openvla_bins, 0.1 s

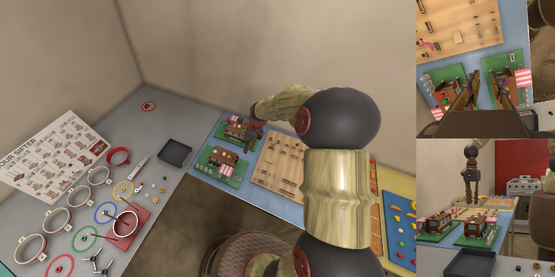R 212 52 909, 0 59 81, -61 64 -46, 30. Base. Camera 935, 0 -59 -81

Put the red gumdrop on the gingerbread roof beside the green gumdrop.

146 124 133 128 123 122 58 128 128 128
